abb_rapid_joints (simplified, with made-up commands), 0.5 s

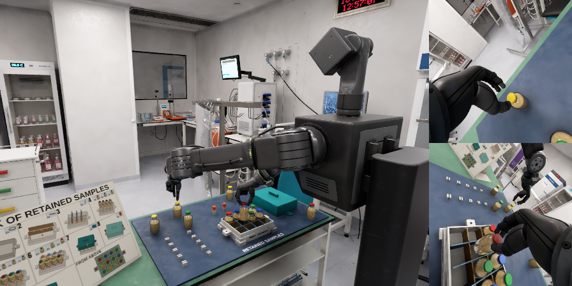R joints 71 23 -102 117 26 -59 66, 411 73 1042, 7 7 -100, 71 70 10, 18, tips 12 22 104, 20 52 105, 5 53 106, -9 34 52, -18 33 47. L joints 74 39 -97 60 79 -34 13, 674 265 1012, 0 0 -100, -97 26 0, 29, tips 13 -19 104, 20 -60 105, 5 -61 105, -8 -34 55, -18 -33 50. Torso joints 905. Base. Camera -328 695 1515, 82 -53 -22, -54 -84 1
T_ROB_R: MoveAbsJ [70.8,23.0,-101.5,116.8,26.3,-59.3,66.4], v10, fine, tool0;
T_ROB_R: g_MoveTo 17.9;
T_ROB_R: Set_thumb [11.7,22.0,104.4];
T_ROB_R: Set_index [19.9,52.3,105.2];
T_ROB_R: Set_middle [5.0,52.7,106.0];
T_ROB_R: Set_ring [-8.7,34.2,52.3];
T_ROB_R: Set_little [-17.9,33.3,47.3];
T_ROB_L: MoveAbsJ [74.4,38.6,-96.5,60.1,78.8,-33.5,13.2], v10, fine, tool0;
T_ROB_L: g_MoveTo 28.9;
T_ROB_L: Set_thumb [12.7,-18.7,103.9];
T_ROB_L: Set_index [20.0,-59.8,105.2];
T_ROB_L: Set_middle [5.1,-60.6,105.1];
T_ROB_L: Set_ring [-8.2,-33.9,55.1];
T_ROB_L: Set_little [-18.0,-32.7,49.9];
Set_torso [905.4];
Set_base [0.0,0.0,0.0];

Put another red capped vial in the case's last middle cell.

T_ROB_R: MoveAbsJ [70.1,23.1,-101.9,116.0,25.5,-58.4,66.2], v10, fine, tool0;
T_ROB_R: g_MoveTo 3.2;
T_ROB_R: Set_thumb [11.5,26.3,103.5];
T_ROB_R: Set_index [19.7,50.7,104.8];
T_ROB_R: Set_middle [5.7,48.8,104.4];
T_ROB_R: Set_ring [-8.9,34.5,52.2];
T_ROB_R: Set_little [-17.2,33.5,47.8];
T_ROB_L: MoveAbsJ [73.0,37.6,-96.4,58.2,79.0,-32.2,12.3], v20, fine, tool0;
T_ROB_L: g_MoveTo 29.5;
T_ROB_L: Set_thumb [12.8,-18.7,103.9];
T_ROB_L: Set_index [20.0,-60.6,105.3];
T_ROB_L: Set_middle [5.1,-60.6,105.0];
T_ROB_L: Set_little [-17.9,-32.7,50.0];
